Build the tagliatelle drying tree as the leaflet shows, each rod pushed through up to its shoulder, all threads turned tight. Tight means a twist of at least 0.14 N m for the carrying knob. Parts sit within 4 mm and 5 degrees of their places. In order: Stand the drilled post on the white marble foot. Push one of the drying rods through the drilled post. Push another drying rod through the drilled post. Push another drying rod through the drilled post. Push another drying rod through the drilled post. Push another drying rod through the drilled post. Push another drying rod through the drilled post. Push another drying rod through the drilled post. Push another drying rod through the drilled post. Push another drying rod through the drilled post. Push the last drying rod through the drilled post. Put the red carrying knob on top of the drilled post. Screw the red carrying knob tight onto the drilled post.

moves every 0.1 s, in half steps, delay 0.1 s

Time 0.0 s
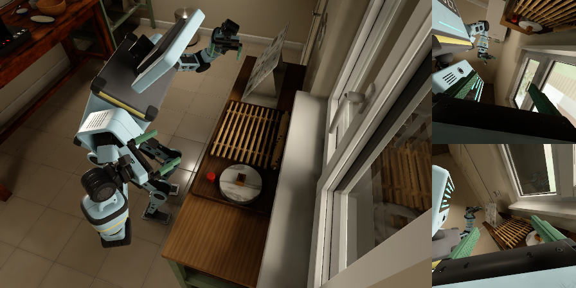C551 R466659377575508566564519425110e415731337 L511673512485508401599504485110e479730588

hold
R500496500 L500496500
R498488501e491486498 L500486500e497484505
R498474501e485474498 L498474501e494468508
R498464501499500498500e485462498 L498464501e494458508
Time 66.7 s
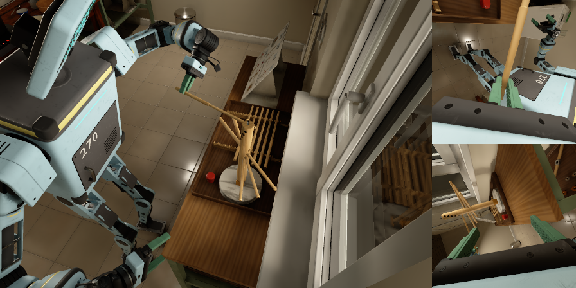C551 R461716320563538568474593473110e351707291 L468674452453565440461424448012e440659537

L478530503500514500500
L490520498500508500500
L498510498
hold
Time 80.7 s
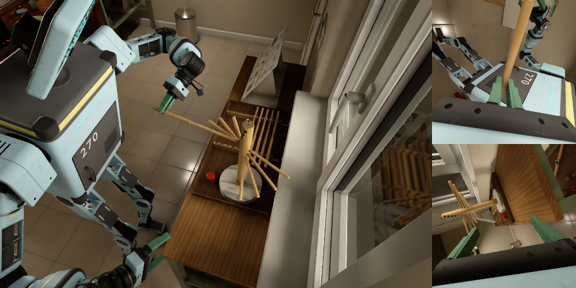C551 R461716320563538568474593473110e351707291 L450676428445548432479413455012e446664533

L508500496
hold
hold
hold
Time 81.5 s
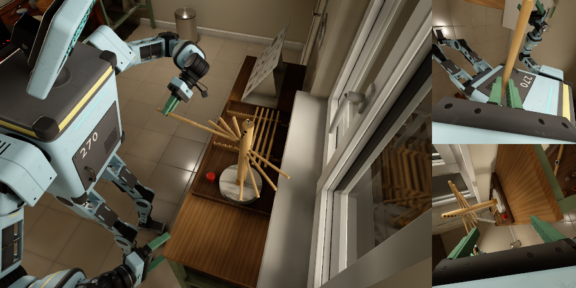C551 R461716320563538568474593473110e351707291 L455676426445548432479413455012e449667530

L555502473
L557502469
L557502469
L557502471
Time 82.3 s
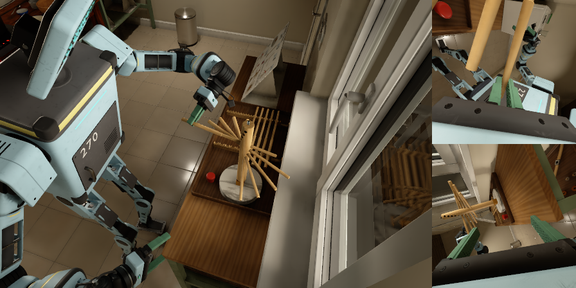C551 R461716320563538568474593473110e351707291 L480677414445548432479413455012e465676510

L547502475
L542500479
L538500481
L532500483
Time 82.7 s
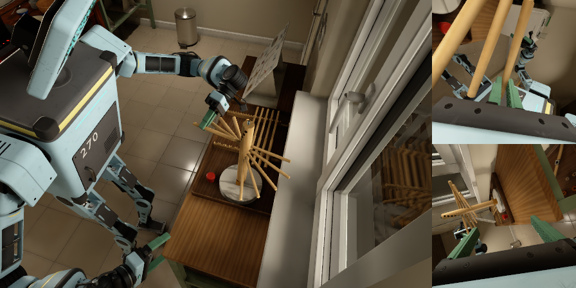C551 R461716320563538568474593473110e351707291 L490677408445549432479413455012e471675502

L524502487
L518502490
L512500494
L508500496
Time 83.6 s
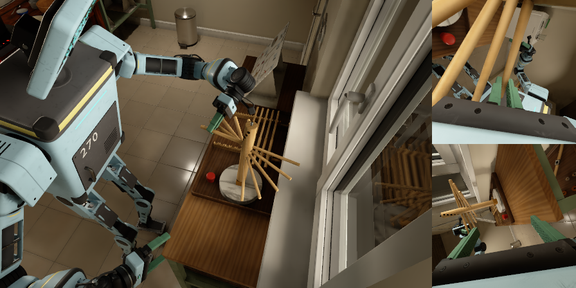C551 R461716320563538568474593473110e351707291 L495677405445549432479413455012e474674495

L492500504
L494500504
hold
L500500500500500500510
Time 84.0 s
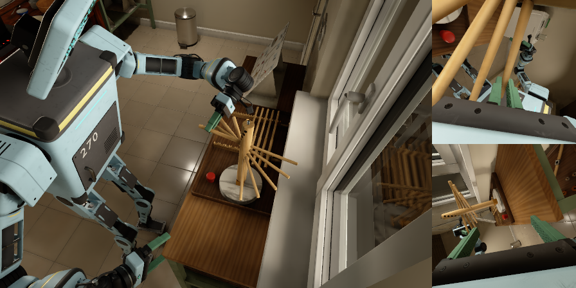C551 R461716320563538568474593473110e351707291 L494678406445549432479413455012e473675497

hold
hold
hold
L500498502
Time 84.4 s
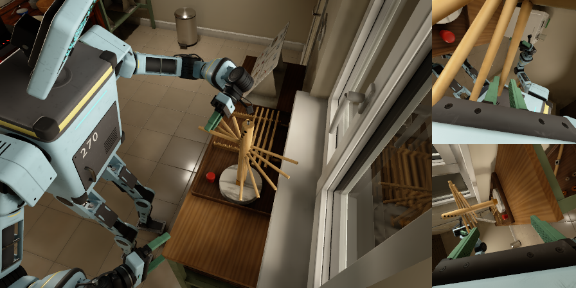C551 R461716320563538568474593473110e351707291 L494677406445549432479413455022e473675497

L508492510
L513486522500498500500
L509476538504486500500
L499470554508474500495
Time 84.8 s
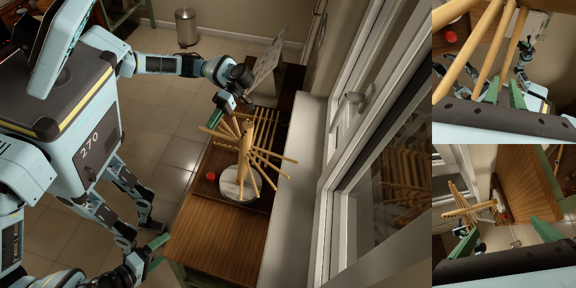C551 R461716320563538568474593473110e351707291 L496675410446549431480414454022e473674498

L488476568512464498500
L482494576518460496500
L484520576524460497500
L490542570526460497500
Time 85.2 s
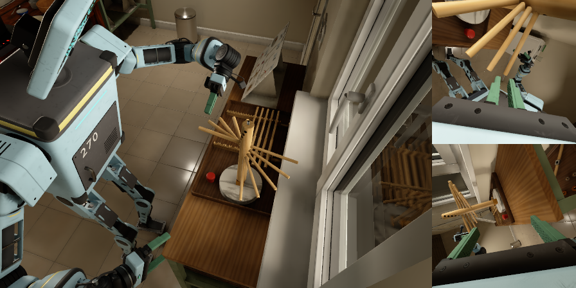C551 R461716320563537568474593473110e351707291 L493672425468558425493420441017e463668516

L499562560524460501500
L509576552520458502500
L519584540514456504500
L527584529506456506500
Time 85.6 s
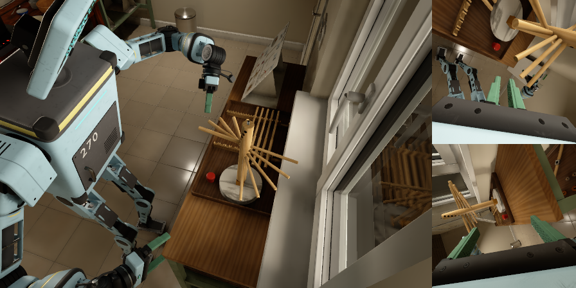C551 R461716320563537568474593473110e351707291 L494687437491570430515431429017e449661531

L536584515500456504500
L542584507498456502500e486502508
L546578499494456502500
L550576493492456500500
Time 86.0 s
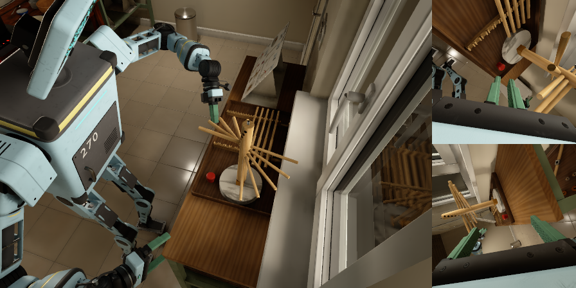C551 R461716320563538568474593473110e351707291 L502705440512570430539432438017e443660536

L552574487492458500500
L554568481492460498500
L555560477494462498500
L553556475496466498500
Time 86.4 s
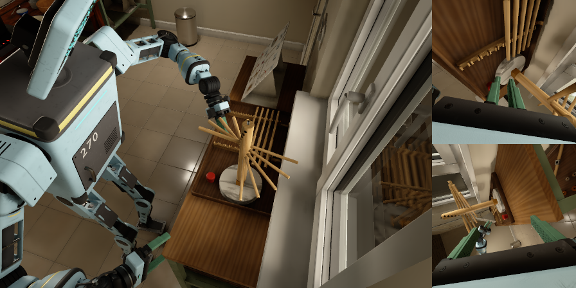C551 R461716320563538568474593473110e351707291 L513720437533566432555428458017e444668533

L553552473498468498500
L551546473498470498500
L545536473500474500500
L535526477502478500500
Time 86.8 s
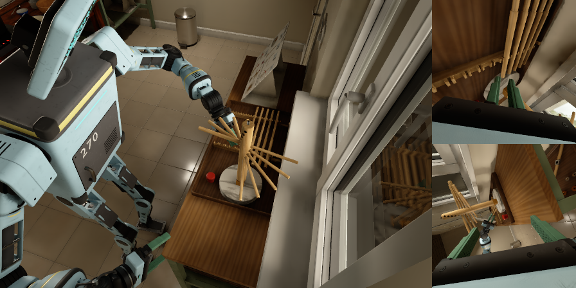C551 R461716320563538568474593473110e351707291 L524731431548564440563427473017e448681524

L522516485502484500500
L512508490500490500500
L506504496500494500500
hold
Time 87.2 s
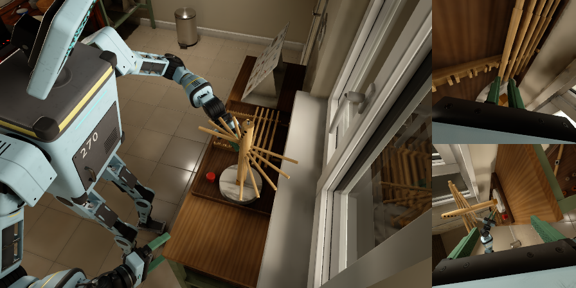C551 R461716320563538568474593473110e351707291 L528734428554564445566428479017e449688518

hold
L502508496
L506516494
L508524492
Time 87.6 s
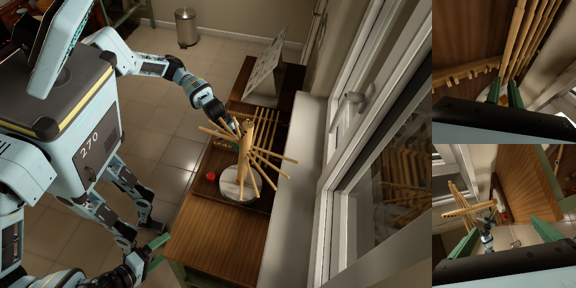C551 R461716320563538568474593473110e351707291 L528735428554565446566428479017e449689517

L512526488
L512524486502502500500
L512518488
L508510492
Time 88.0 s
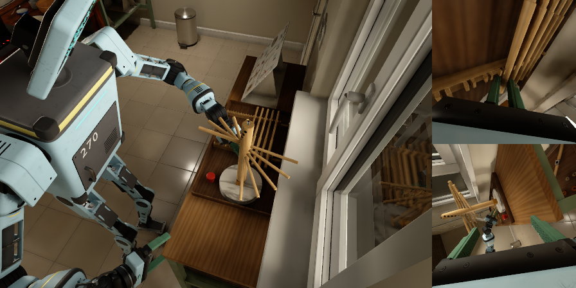C551 R461716320563538568474593473110e351707291 L531741425553565446566428478017e451692513

L504504494
L502502498
L502502500500498500483
hold
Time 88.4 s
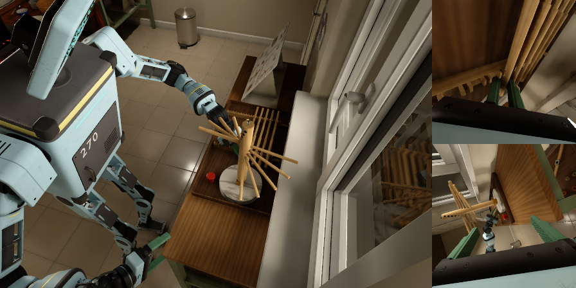C551 R461716320563538568474593473110e351707291 L532742424554565446565428478016e451693511

hold
hold
L500498500
L500490500
L498478504500502500500
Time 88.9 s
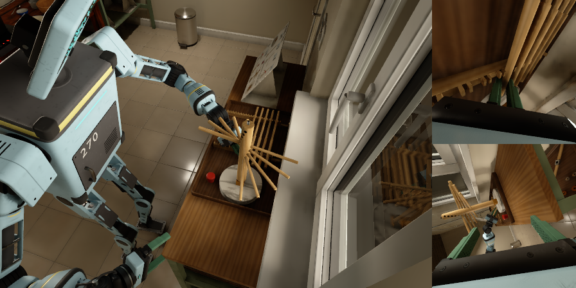C551 R461716320563538568474593473110e351707291 L532741424554565446566428478012e451693511

L484468518500506500500
L465462529502510502500e491456548
L443456537502516504500e485440564
L425446536502522506500e478428570
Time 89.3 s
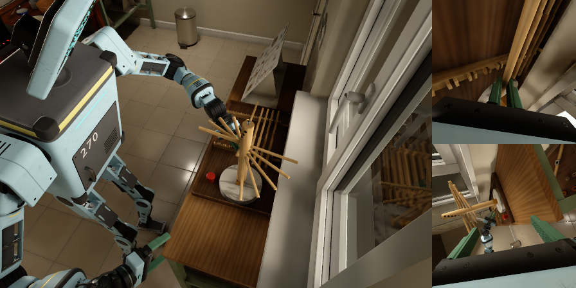C551 R461716320563537568474593473110e351707291 L527734429550566444565428474012e450688517

L411440528502524510500
L410432516502526514500
L410430506502528516500
L412426500502528518500
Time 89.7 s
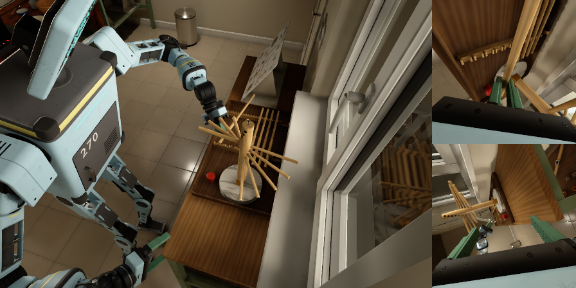C551 R461716320563537568474593473110e351707291 L508720434534570437565434462012e445672530

L412424492504528520500
L412422486504530520500
L414422480506532518500
L419422476506534516500
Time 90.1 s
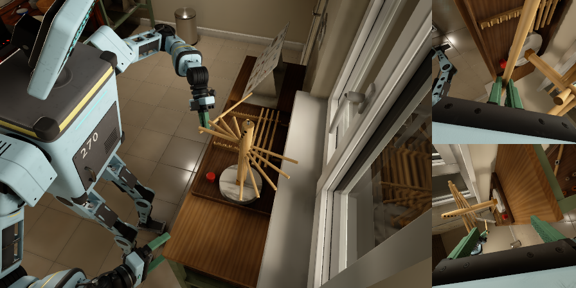C551 R461716320563538568474593473110e351707291 L489704433511575435563444446012e443662535

L421420470506534512500
L425420466506536508500
L425422462506540502500e555506457
L427424458504542498500
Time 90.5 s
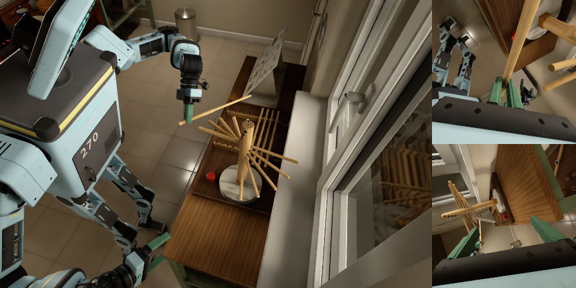C551 R461716320563538568474593473110e351707291 L472687426489578439551451429012e449661532

L429426456502542494500
L431434454500544492500
L429444454498546492500
L423456454496546492500
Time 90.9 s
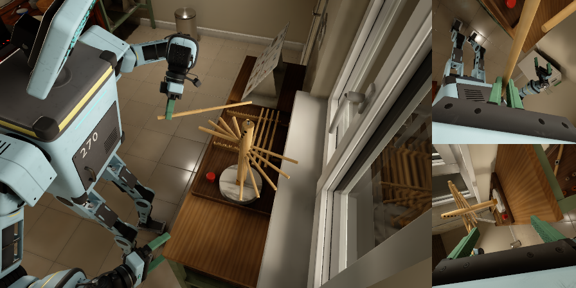C551 R461716320563538568474593473110e351707291 L456672417474580446522451416012e464662518

L425476454496542494500
L431496456498536496500
L447516465500530500500
L465528473500520500500
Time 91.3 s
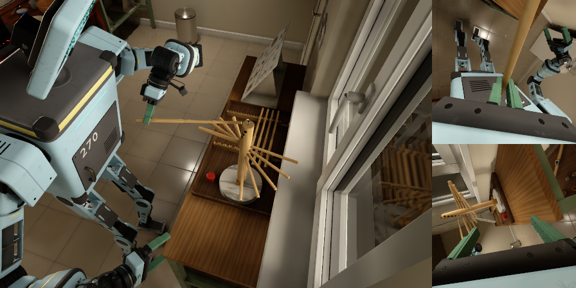C551 R461716320563538568474593473110e351707291 L440668407462581455494449414012e476662499

L482528484500512500500
L496518492
L502508498
L502502500500500500500
